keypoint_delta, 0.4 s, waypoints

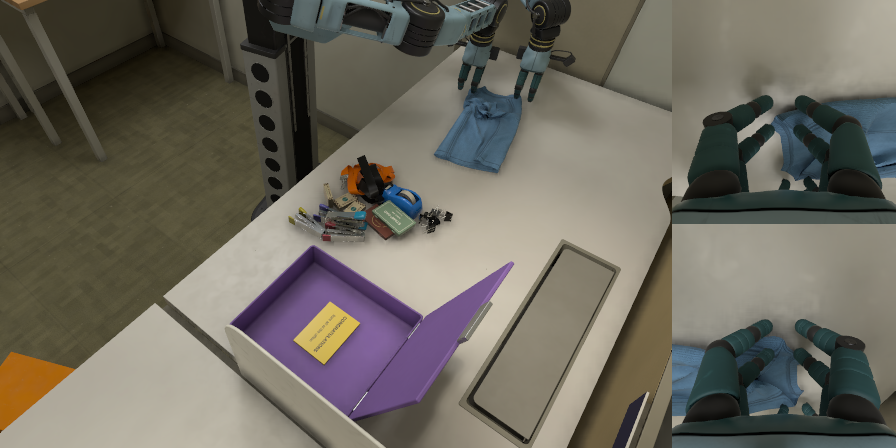R 374 780 1171, 1 100 8, 41 -8 91, 22, tips 19 -19 131, 19 19 131, -19 19 131, -19 -19 131. L 520 778 1124, 3 100 -1, -45 0 -89, 21, tips 19 19 131, 19 -19 131, -19 -19 131, -19 19 131. Base. Camera 1563, 0 77 64, 100 0 0

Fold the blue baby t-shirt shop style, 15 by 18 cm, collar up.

R499514499502500501501500502t500500500i500500500m500500500r500500500 L500514500499500496503500504t500500500i500501500m500501500r500500500 B500500500
